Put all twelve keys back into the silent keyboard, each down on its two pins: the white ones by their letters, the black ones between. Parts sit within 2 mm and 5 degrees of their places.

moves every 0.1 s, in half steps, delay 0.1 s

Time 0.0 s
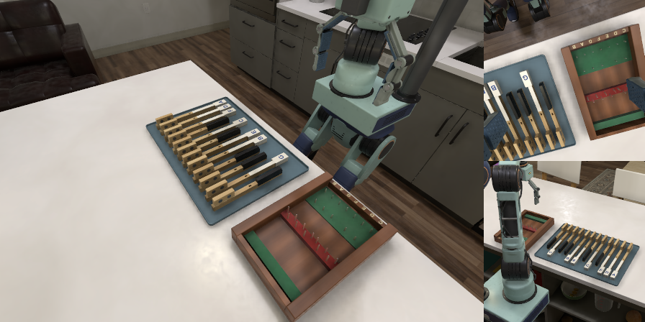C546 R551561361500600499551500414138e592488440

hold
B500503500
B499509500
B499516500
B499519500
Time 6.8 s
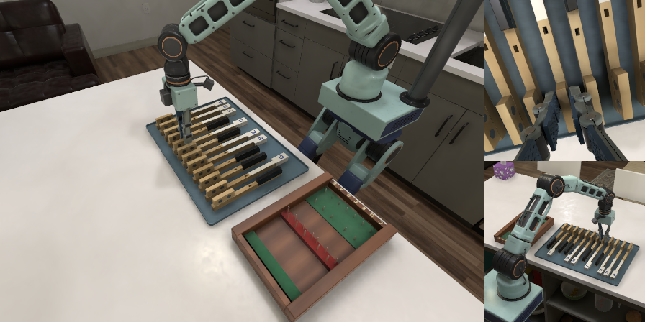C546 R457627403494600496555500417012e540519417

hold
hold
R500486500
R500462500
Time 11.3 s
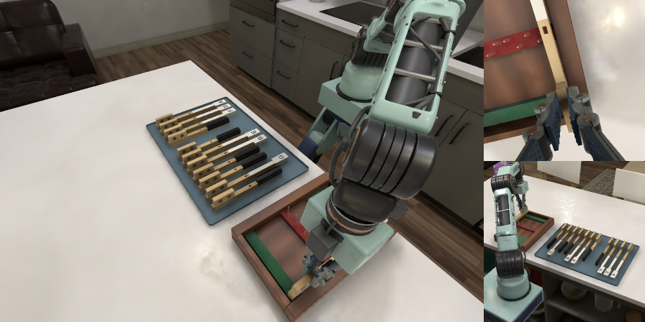C546 R533616294494600496555500417011e578529374

R500518500
R500516500
R500514500
R502510501
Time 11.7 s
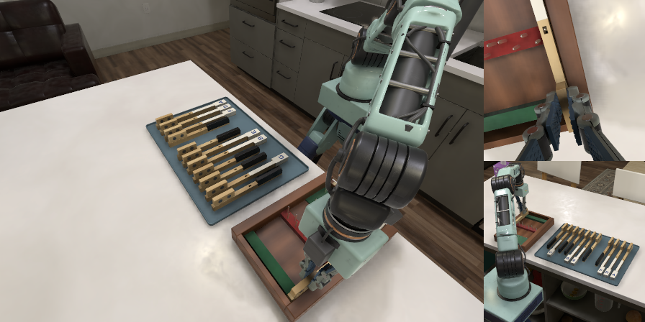C546 R533619294494600496555500417011e578530373

hold
hold
hold
R500502500500500500510
R500502500500500500504
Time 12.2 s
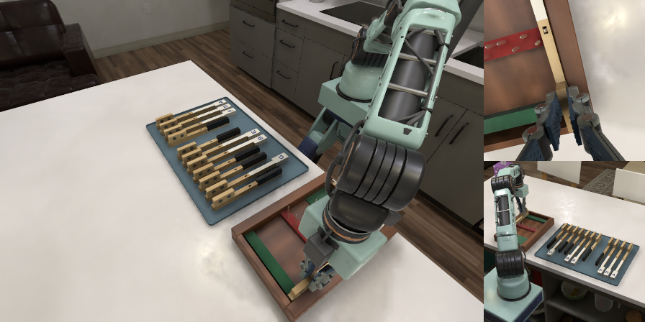C546 R533620294494600496555500417011e578530373

hold
hold
R496486503
R494464508
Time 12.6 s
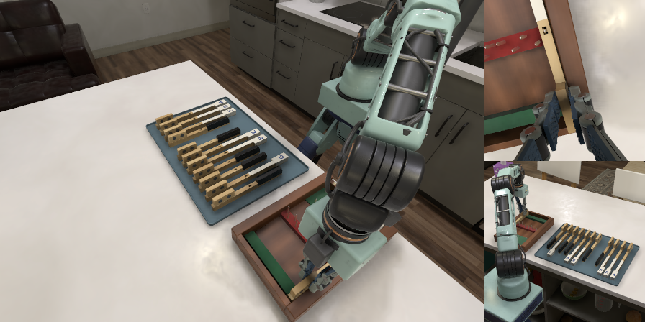C546 R533620294494600496555500417015e578530373

R480452528
R460456558e496454536
R445472580e490450542
R439486588501500498500e484454546
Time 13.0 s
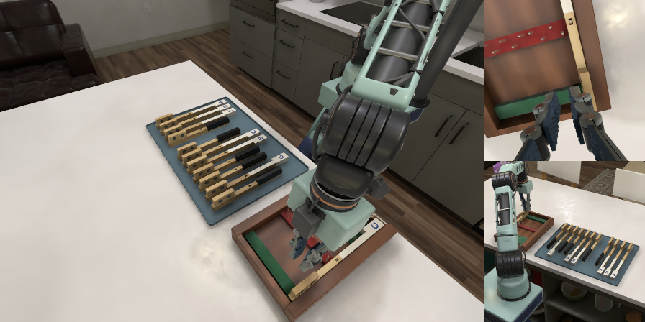C546 R527611303494600495555500417015e577524378

R439496588e479464543
R440500591501500498500e477470542
R439500592501500498500e478474540
R439498588
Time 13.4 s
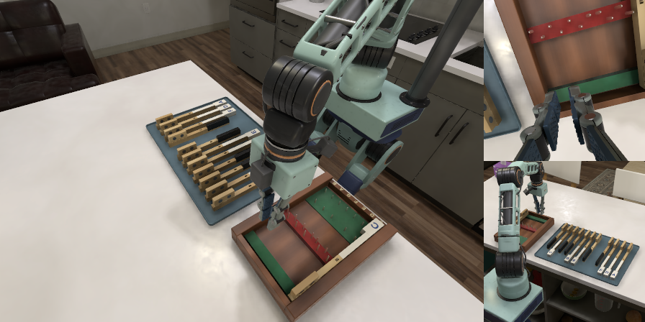C546 R513610323495600495555499417015e573515388

R440500586503500499500
R438500590
R438500590503500499500
R438500590
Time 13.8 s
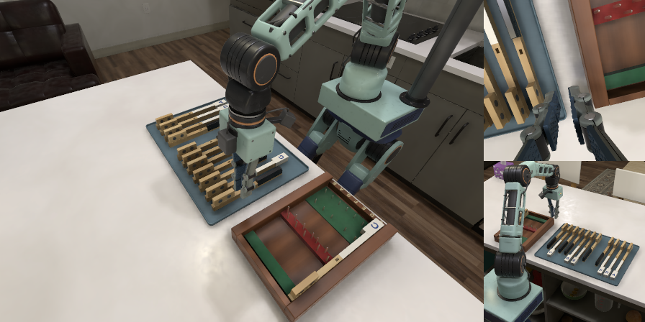C546 R500610342496600496555499417015e568511396

R438500590504500497500
R438500590
R439500588501500498500
R440500591
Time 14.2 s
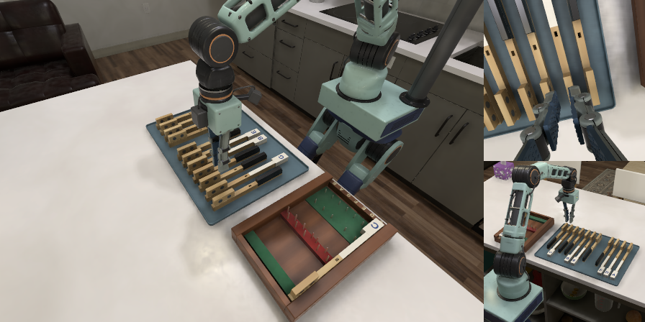C546 R486610362497600498555499417015e561510403

R438500590
R439500588503500499500
R439500588
R439500588501500498500
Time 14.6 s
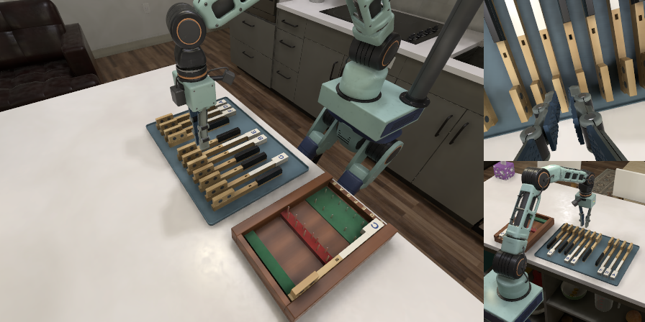C546 R473610382498600498555499417015e553511410

R438500590501500498500
R438502590
R438502590
R438502590503500499500e455534527
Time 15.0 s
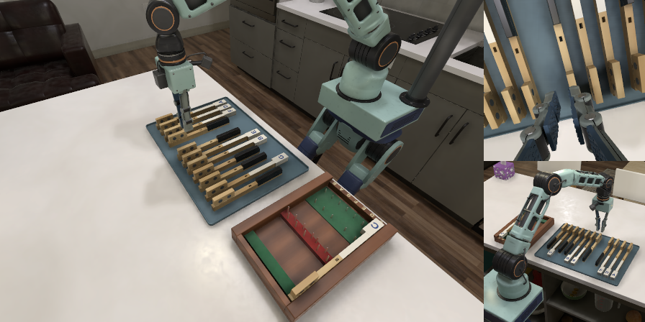C546 R459610401500600499555499417015e544516417

R440506586e454538526
R442514581e455540532
R449522571
R463532553
